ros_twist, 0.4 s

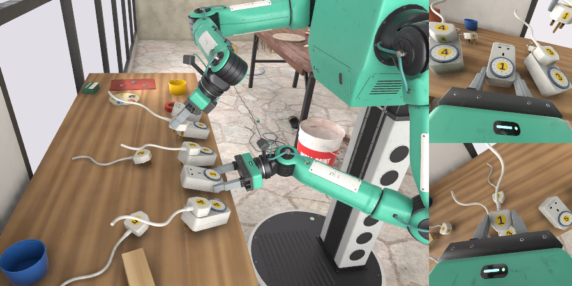R 578 29 162, 60 -19 -77, -36 -93 -6, 49. L 486 138 26, 98 4 -22, 4 -100 0, 59. Base. Camera 633 829 572, -17 -84 -52, -98 17 5

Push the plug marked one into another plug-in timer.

right_twist: {linear: {x: -0.050, y: 0.191, z: 0.004}, angular: {x: -0.10, y: -0.10, z: 0.67}}
right_gripper: {position: 0.039}
left_twist: {linear: {x: 0.000, y: 0.001, z: 0.000}, angular: {x: 0.00, y: 0.00, z: 0.00}}
left_gripper: {position: 0.049}
cmd_vel: {linear: {x: 0.000, y: 0.000}, angular: {z: 0.000}}
